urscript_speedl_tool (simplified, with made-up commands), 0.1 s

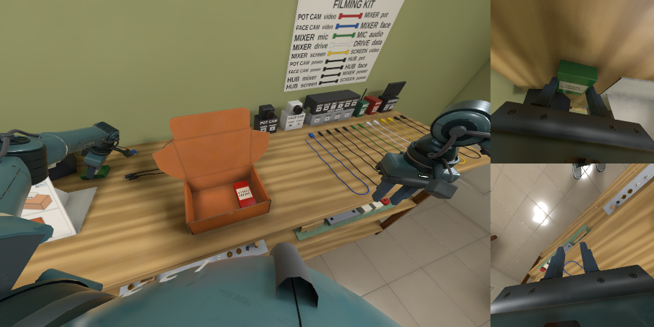R 352 346 233, 0 100 -1, -97 1 24, 30. L -616 483 459, -62 78 -12, 17 -1 -98, 54. Base. Head 12 44. Camera 508, 0 70 72, 100 0 0

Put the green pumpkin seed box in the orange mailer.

right: speedl(in_tool([0.000, 0.000, 0.000, 0.00, 0.00, 0.00]), a=5)
right: rq_move(186)
left: speedl(in_tool([-0.036, 0.016, -0.131, 0.05, 0.04, 0.08]), a=5)
left: rq_move(153)
set_base([0.000, 0.000, 0.00])
set_head([0.00, 0.00])
